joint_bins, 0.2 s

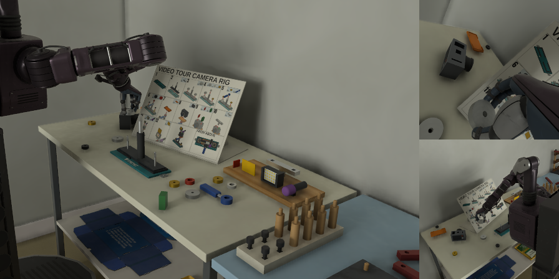R joints 103 33 -117 124 -133 63 -88, 463 -29 123, 0 0 -100, 96 26 0, 37, tips 13 15 105, 20 65 105, 5 64 105, -8 35 47, -19 36 42. Torso joints 583. Base. Camera -562 -1428 636, 68 65 -34, 70 -72 3

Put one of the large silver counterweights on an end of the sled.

127 127 128 126 129 127 127 71 128 128 128 128 128 128 128 128 128 128 128 128 128 128 128 128 95 106 113
